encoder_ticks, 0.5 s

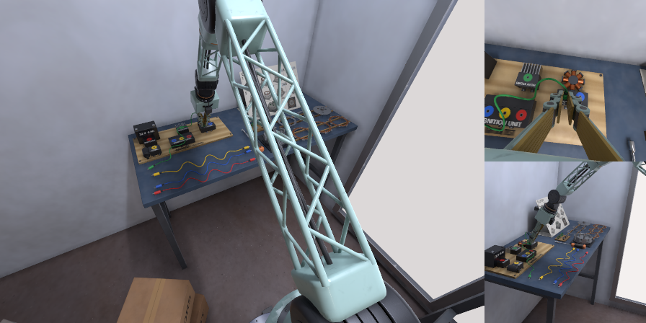R joints 6 54 83 8 17 -13, 1087 -104 77, 46 -1 -89, 0 -100 1, 10. Torso joints 149. Base. Camera 54 173 744, 65 -33 -68, -45 -89 0
2120,2658,2987,2134,2240,1899,10,149,0,0,2048

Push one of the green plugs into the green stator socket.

2123,2657,2987,2160,2242,1874,25,149,0,0,2048
